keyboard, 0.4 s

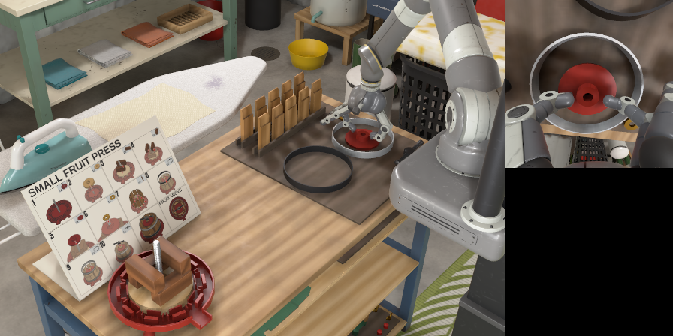R 344 1234 1790, -3 100 2, -83 -3 56, 47, tips 0 -37 158, 30 125 157, 0 34 160, -30 124 157. Base. Camera 1266, 0 61 79, 100 0 0

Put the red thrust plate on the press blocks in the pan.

> f11 x16 thumb 0 6 0 middle 0 -6 0
